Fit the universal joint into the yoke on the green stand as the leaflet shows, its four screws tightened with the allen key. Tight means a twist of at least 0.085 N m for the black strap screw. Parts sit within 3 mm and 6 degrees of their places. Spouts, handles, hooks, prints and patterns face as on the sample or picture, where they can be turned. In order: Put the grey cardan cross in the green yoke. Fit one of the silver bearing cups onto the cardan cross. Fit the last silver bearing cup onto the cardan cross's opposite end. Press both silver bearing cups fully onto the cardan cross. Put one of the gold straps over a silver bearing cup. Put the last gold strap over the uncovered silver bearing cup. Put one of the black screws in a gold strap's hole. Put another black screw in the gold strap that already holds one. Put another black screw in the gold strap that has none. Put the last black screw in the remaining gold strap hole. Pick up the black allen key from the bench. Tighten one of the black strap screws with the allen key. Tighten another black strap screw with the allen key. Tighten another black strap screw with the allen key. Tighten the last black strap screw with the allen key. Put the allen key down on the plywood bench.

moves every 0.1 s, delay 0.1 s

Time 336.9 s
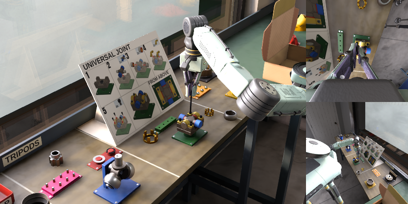C530 R537679586500600500581500442004e577646509

R501500498499556500500e502500498
R501500498499556501500e500502499
R500500498499546500500e504495498
R500500498500534500500e503496499
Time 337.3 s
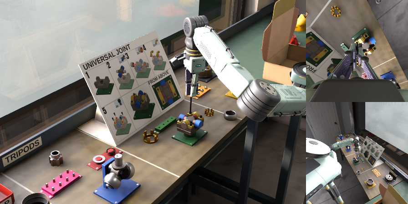C530 R538679585500600500517500402004e577646508

R500497499500515500500
R500494500500496500500
R500494501500476500500e506486502
R500497501500461501500e507486501
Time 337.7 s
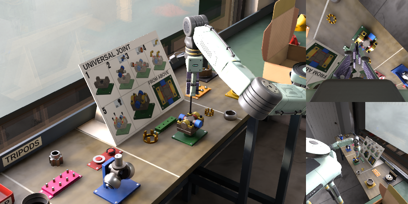C530 R538678585500600500505500400004e578644508

R499500502500450500500
R498500502500445500500
R498500502500442500500e506488502
R499500501500441500500e502496501
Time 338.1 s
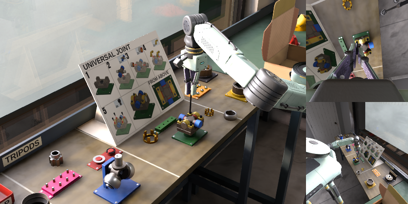C530 R537678585500600500568500427004e581638509

R499500500501442500500e501497501
R498500500500442500500e499500501
R498500500500441500500e497503501
R498500500500441500500e499501501
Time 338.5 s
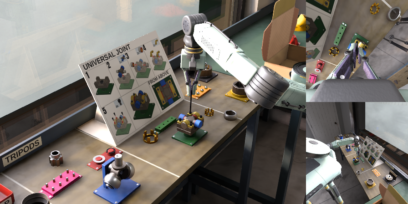C530 R537678586500600500600500499004e581636509

R498500499500441500500e499501500
R499499499500441500500e501499500
R498500499500442500500e500500500
R498500498500443500500e500500500
